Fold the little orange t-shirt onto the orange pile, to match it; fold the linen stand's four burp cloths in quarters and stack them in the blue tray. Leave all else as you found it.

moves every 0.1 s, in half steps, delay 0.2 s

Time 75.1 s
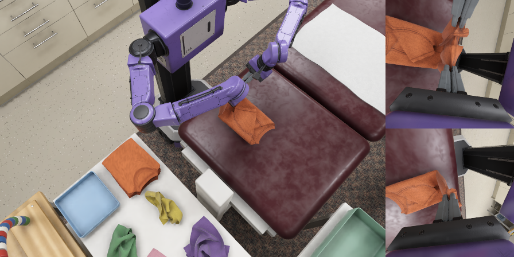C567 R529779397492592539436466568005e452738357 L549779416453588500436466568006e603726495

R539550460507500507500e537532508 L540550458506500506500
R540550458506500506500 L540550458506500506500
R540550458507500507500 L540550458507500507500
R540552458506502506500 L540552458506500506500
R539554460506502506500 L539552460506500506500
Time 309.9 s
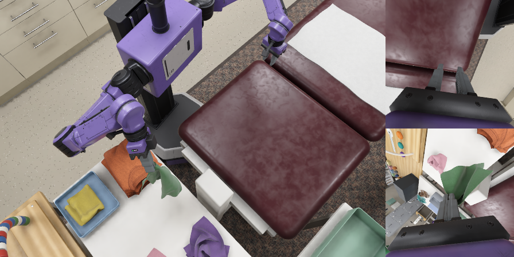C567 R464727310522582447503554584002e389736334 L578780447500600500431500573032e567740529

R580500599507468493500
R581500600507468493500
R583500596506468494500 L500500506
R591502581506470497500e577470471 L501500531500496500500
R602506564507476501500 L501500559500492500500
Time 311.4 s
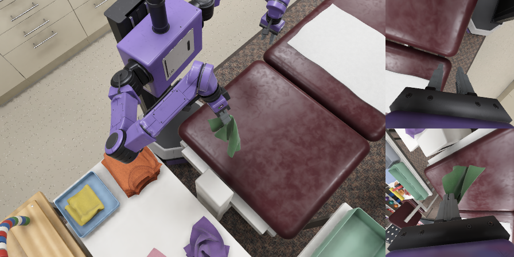C567 R528731352538590478456538581002e446720325 L579780480500600499421500562032e540738555

R578510505496490504500
R575510500494492503500e567510525
R574510501494492503500e567512528
R574510504494492503500e563514530
R572508503492492503500e562510534
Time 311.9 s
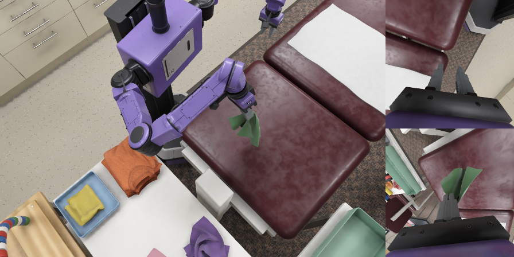C567 R546734355535591480448537577002e462721331 L579780486500600499420500560032e536738557

R574510501492492503500
R572510500492492503500 L500498500
R574510501493492504500
R574510501493492504500
R569510503494492503500e558508550
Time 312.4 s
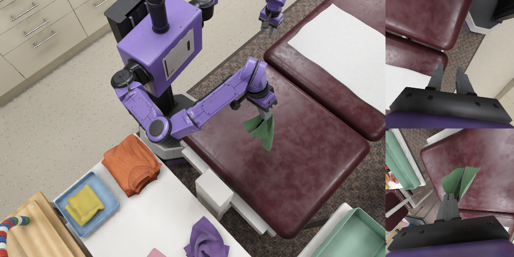C567 R561736355533591477442539572002e475722339 L579780486500600500420500560032e536738557

R548506502496494502500
hold
R507500498
hold
hold
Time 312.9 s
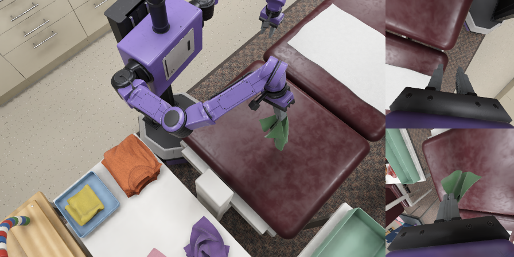C567 R572737356532592476438539568002e482723346 L580780486500600500420500560032e536738557

hold
R500500500
hold
hold
hold
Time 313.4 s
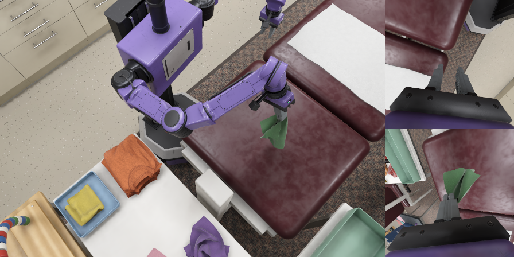C567 R572737356532591476438540568002e482723346 L580780486500600499420500560032e536738557

hold
hold
hold
hold
hold
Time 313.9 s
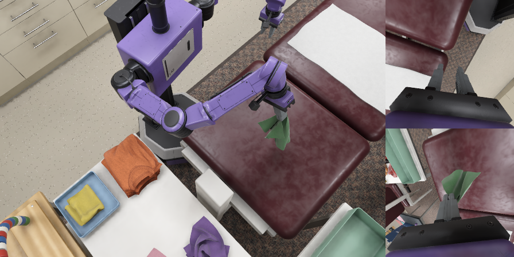C567 R572737356532591476438540568002e482723346 L580780486500600499420500560032e536738557

hold
hold
hold
hold
hold
